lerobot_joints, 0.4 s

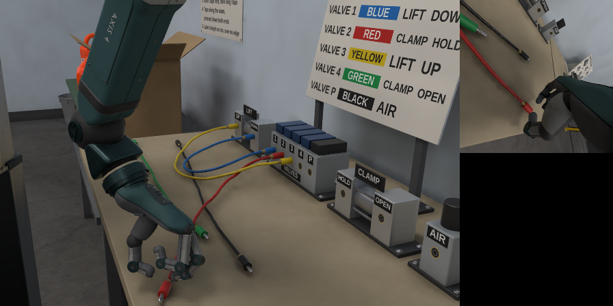R joints 35 93 119 -74 -32, 306 -181 23, -7 -35 -93, 98 -17 0, 13, tips 18 27 107, 18 67 108, 7 44 75. Torso joints 935. Base. Camera 444 -746 406, -7 95 -32, 100 8 1
{"j1.pos": 35.3, "j2.pos": 93.1, "j3.pos": 119.4, "j4.pos": -73.9, "j5.pos": -32.4, "grip.pos": 14, "thumb_x.pos": 17.7, "thumb_y.pos": 27.5, "thumb_z.pos": 106.8, "index_x.pos": 17.9, "index_y.pos": 66.9, "index_z.pos": 108.2, "middle_x.pos": 6.5, "middle_y.pos": 43.9, "middle_z.pos": 74.6, "t1.pos": 935.1, "forward.pos": 0.0, "left.pos": 0.0, "turn_left.pos": 0.0}

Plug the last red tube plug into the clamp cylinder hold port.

{"j1.pos": 34.7, "j2.pos": 96.1, "j3.pos": 115.3, "j4.pos": -72.9, "j5.pos": -32.2, "grip.pos": 13, "thumb_x.pos": 17.6, "thumb_y.pos": 27.6, "thumb_z.pos": 106.8, "index_x.pos": 17.9, "index_y.pos": 66.9, "index_z.pos": 108.2, "middle_x.pos": 6.5, "middle_y.pos": 43.8, "middle_z.pos": 74.2, "t1.pos": 935.1, "forward.pos": 0.0, "left.pos": 0.0, "turn_left.pos": 0.0}
